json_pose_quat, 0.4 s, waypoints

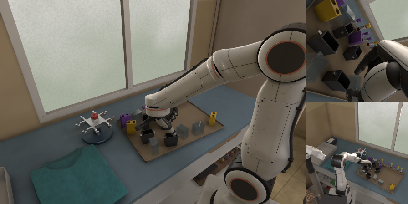R 411 -228 107, -36 -35 -86, 70 -71 0, 25, tips 21 35 176, 22 99 178, 9 62 105, -14 57 94, -30 56 85. Base. Camera 121 467 709, 42 -74 -52, -87 -50 1
{"arm": {"position": [0.411, -0.228, 0.107], "rotation": [0.098, 0.894, 0.365, -0.242], "gripper": 0.025, "thumb": [0.021, 0.035, 0.176], "index": [0.022, 0.099, 0.178], "middle": [0.009, 0.062, 0.105], "ring": [-0.014, 0.057, 0.094], "little": [-0.030, 0.056, 0.085]}, "base": [0.000, 0.000, 0.000]}

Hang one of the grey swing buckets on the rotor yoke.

{"arm": {"position": [0.411, -0.227, 0.070], "thumb": [0.021, 0.034, 0.177], "ring": [-0.014, 0.057, 0.093]}}
